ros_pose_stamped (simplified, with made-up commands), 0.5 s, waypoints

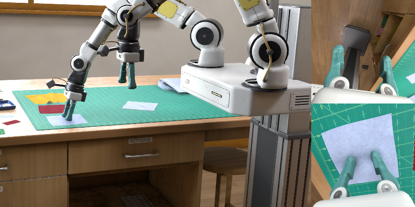R 493 -383 19, 24 0 -97, 2 -100 0, 30. L 402 -20 210, 0 0 -100, 0 -100 0, 72. Camera 906 1384 511, -38 -89 -24, -92 38 4
right_pose: {position: {x: 0.4933, y: -0.3828, z: 0.0188}, orientation: {x: 0.992, y: 0.010, z: 0.123, w: 0.000}}
right_gripper: {position: 0.0295}
left_pose: {position: {x: 0.4018, y: -0.0197, z: 0.2101}, orientation: {x: -1.000, y: 0.000, z: 0.001, w: 0.001}}
left_gripper: {position: 0.0720}

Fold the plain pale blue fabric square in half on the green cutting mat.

right_pose: {position: {x: 0.4933, y: -0.3825, z: 0.0155}, orientation: {x: 0.993, y: 0.012, z: 0.119, w: -0.002}}
right_gripper: {position: 0.0256}
left_pose: {position: {x: 0.4020, y: -0.0197, z: 0.2101}, orientation: {x: -1.000, y: 0.000, z: 0.001, w: 0.001}}
